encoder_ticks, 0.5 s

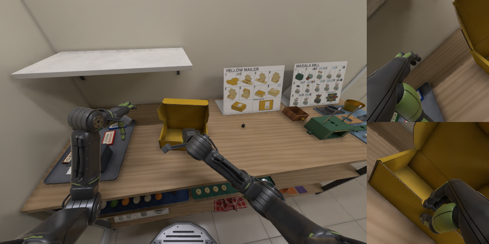R joints 34 13 -50 118 0 -95 46, 464 -14 57, 19 2 -98, 97 13 19, 0, tips 16 39 124, 22 53 125, 4 50 125, -12 48 122, -28 49 109. L joints 28 19 1 122 22 -96 8, 516 248 146, 26 -4 -96, -96 8 -26, 96, tips 15 36 106, 21 -130 107, 4 -130 108, -13 -131 104, -31 -125 83. Torso joints 368. Base. Head 0 43. Camera 103 0 542, 73 0 -68, 0 -100 0
2431,2191,1479,3393,2051,963,2571,0,16,39,124,22,53,125,4,50,125,-12,48,122,-28,49,109,2366,2260,2054,3434,2297,961,2137,96,15,36,106,21,-130,107,4,-130,108,-13,-131,104,-31,-125,83,368,0,0,2048,2049,2537

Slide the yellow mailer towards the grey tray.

2431,2191,1479,3393,2051,964,2571,0,16,41,124,22,52,125,4,49,125,-12,47,122,-28,49,109,2366,2260,2054,3434,2296,961,2137,96,15,36,106,21,-130,107,4,-130,109,-13,-131,104,-31,-125,83,368,0,0,2048,2049,2537
